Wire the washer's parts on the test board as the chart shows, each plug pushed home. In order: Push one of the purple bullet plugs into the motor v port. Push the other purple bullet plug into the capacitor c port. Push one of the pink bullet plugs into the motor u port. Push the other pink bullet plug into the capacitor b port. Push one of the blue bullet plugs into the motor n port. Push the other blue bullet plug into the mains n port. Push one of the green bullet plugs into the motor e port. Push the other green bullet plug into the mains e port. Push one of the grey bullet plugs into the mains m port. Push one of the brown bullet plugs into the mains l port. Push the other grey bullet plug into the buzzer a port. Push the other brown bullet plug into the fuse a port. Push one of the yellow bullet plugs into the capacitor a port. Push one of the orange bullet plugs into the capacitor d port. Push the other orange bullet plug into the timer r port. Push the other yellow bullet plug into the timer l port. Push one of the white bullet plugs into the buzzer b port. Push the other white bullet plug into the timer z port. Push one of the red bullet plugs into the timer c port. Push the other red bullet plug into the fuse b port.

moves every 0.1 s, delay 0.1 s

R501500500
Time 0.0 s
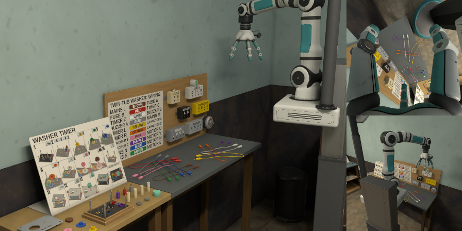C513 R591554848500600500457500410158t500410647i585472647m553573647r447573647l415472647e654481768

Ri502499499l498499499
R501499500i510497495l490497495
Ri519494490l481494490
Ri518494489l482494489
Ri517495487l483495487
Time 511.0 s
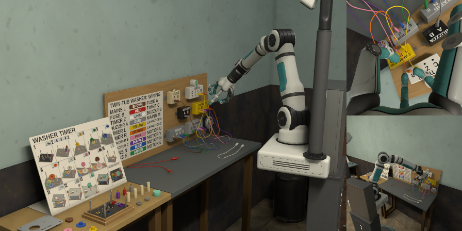C513 R555613857448575540440434545042t500471632i613463629m516524632r484525633l387463629e617525744

R534520479489519489500t500502500i500500501m500498500r500498500l501500500
R531526481488521489500t500499500i499500501m500499500l501500501
R528529484487522489500t500502500i500499500l499500499
R525532487486523490500
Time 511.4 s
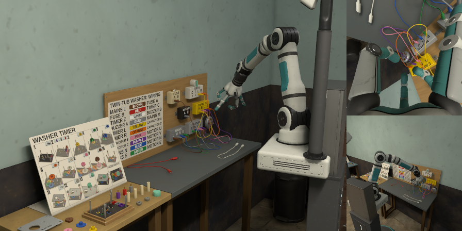C513 R571624848474589537450454574041t500470633i611464631m517523632r483522633l389464631e618523738

R522535489486523492500i502500498
R520537491485523493500i501500499
R518538492485522494500i501500499
R515540494485522496500i502499498
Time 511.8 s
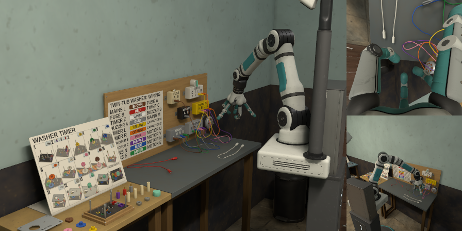C513 R581640843494597522476477594040t500472633i611464631m517523632r483522633l389464631e615527747

R513542495485522498500
R510542497485520499500
R506541499487518500500i501500499
R502537501490514500500
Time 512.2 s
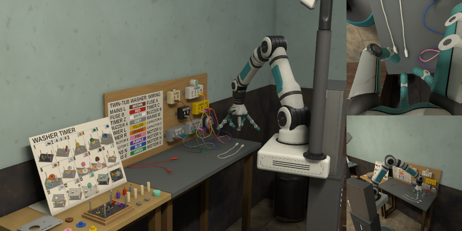C513 R585657841500600503503497600040t500472633i613463629m517523632r483522633l389464631e612533759

R499531502493510501500
R498519501496505501500
R499507500
R500499499500500500500
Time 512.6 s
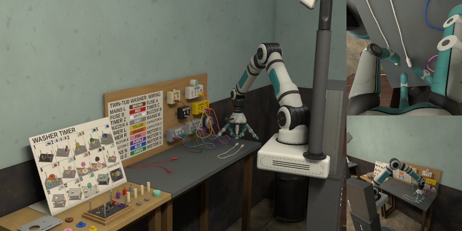C513 R584668842499600493515507599040t500472633i611464631m517523632r483522633l389464631e609542770

hold
R500499499
R500505498500501500500
R500513497
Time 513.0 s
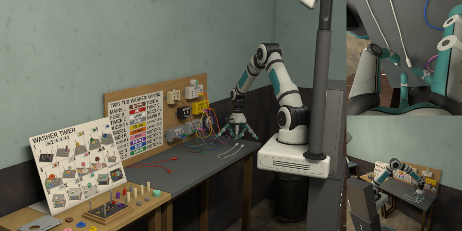C513 R584668842499600493515507599040t500472633i611464631m517523632r483522633l389464631e609542770

R500519497500501501500
R500521497500501501500
R500518498500501500500
R500513499
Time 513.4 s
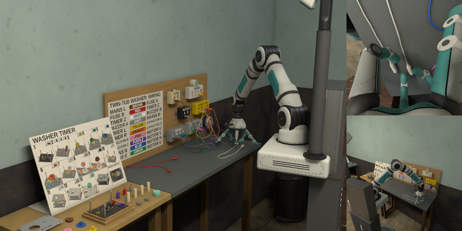C513 R584677841498600493517508598040t500472633i611464631m517523632r483522633l389464631e608546773

R500507499
R501504499
R501501499
Rm499500500
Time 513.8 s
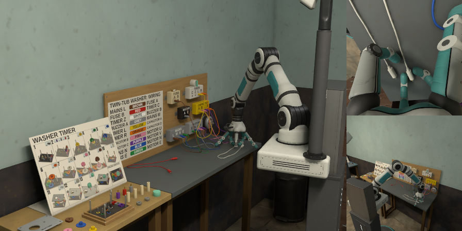C513 R584680841499600493518507598039t500472633i611464631m517522632r484522632l389464631e608548775

Rt500503500m499499501r502499501
Rt500506500m497496501r504496501
Rt500505500m495493500r505493500
Rt500504500m497496500r503496500
Rt500504500m497496500r503496500
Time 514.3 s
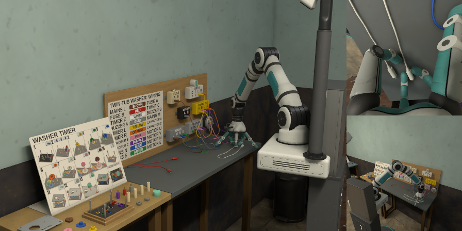C513 R584680841499600493518507598028t500478633i611464631m513518633r487517633l389464631e608548775

Rt500504500m500501500r503497500
Rt500500499i501500499m499500499r501500499
Rt500500498i499500500m498499498r502499498l500500499
Rt500502497i497501503m496497497r503498497l503501503
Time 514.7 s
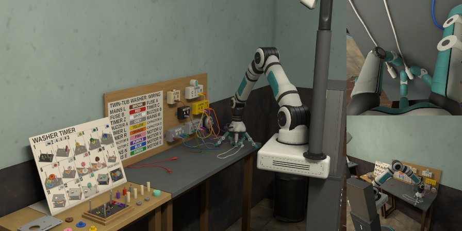C513 R584680841499600493518507598024t500481632i611464631m514517632r488515633l389464631e608548775

Rt500503498i495502505m496497498r503497498l506502505
Rt500503498i494502504m496497498l506502505
Rt500502499i494502504l506502504
Ri496501503m496498499r504498499l505502504
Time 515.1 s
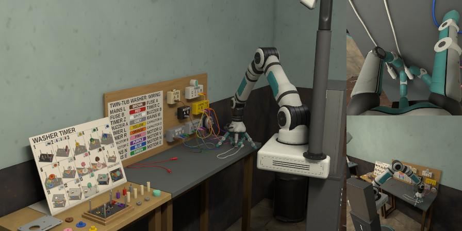C513 R584680841499600493517507598019t500484629i604466637m512514631r488513631l396466637e608548775

R501500499t500501500i497501502l505502503
Rt500501500r504498498l505502503
Rt500502500m496498498l503501502
Rr504498498l505501503
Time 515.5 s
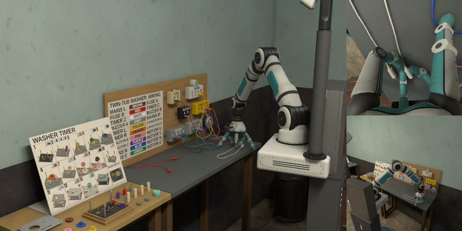C513 R584680841498600493517508598018t500485629i601467639m512513632r488512631l402469641e608548775

hold
R501500499m495498498r505498498l502501501
R501498499l501501500
R501495499t500501500m495498498l501501500
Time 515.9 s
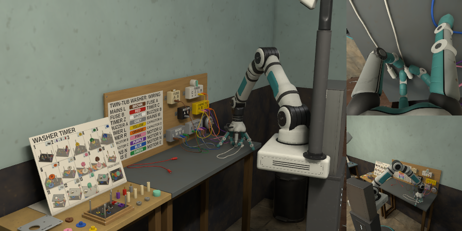C513 R584680841498600493517508598016t500486630i601467639m512513631r488512631l406469643e608548775

R501489499t500497503i504499497m498502501r501503501l497499498
R501484499i513496489m497502501r502503501l486495490
R501480499t500496503i513496490r503503501l487495491
R500478499t500498502i509497493m496501500r503502501l488496491
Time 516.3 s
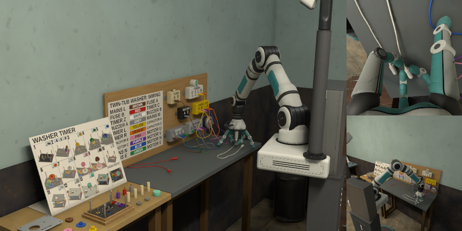C513 R584676841498600493518507598019t500484632i601467639m513514633r488513632l402468641e608546773

R500480499r504501500l492497494
R500485499t500501500i504499496m495500499l494498495
R501493499t500501499i504499496
Rm494499498r505500499l499500499
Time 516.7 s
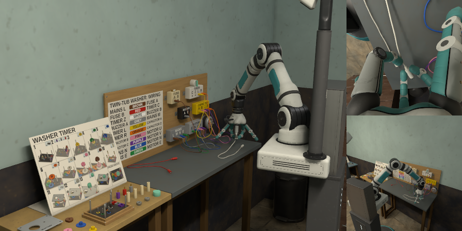C513 R584668841499600493517507598022t500482634i609465632m512515634r488515634l388463630e609542770

Ri502499498m494499497r505500498l497499497
Rr506499498
Rm494498497r506499497l497499497
Ri504499496m493498497
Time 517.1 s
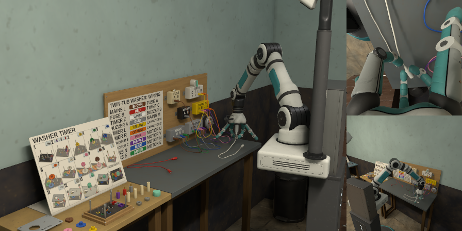C513 R584668841499600493517507598021t500483633i609465633m512515634r488515634l389464630e609542770

R500494498501499500500r506499497
R500481494503495500500m493499496r507499497
R498467490506489499500m493499496r507498497
R494458487508484499500r507498496
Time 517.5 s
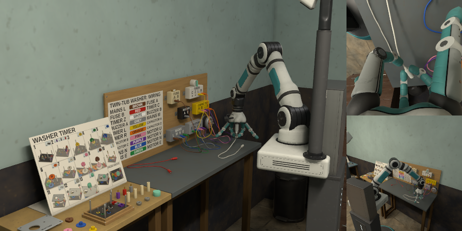C513 R584663840499600496512504599020t500483633i609465632m511514633r488515634l388464630e610537764

R489455487510481500500r508498496
R484456487511478501500m492499496
R480460489512476502500
R476464491513476503500r508498496
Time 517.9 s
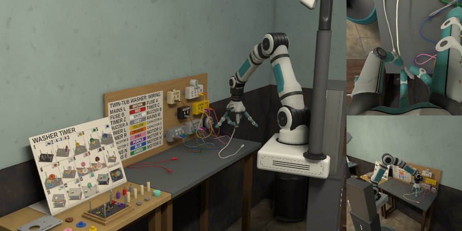C513 R579647836498600509486490599020t500483633i609465632m511514633r488514633l388464630e612529751

R473467494513476504500r509498496
R471469497512476506500m491499496
R469471501511476507500
R467473507511477508500
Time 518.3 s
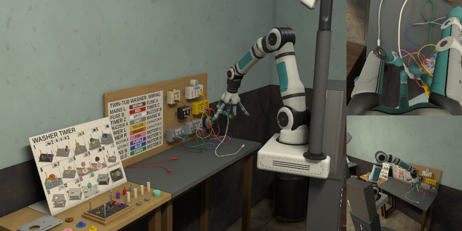C513 R567632834486596526453471583020t500483633i609465632m511514633r489514633l388464630e616523737

R463474513511479509500r510498496
R460479519509481509500r510498495
R458486524507484509500m490499496
R457497528505488507500
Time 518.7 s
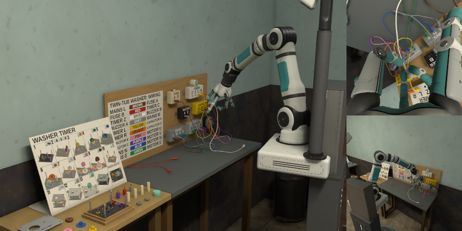C513 R550621839465588532435453559019t500483633i609465632m511514633r489514633l388464630e615523737

R459505528504492505500r510498495
R465510524r511498495
R474510518501499502500m489499495
R483506512
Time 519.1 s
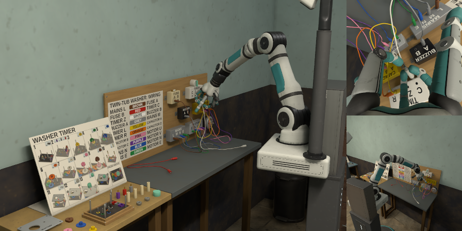C513 R530623851455584532431445548019t500483633i609465632m511514633r489514633l388464630e605531751

R490501507
R493499505
R495498504r512497495
R497498502m488499495
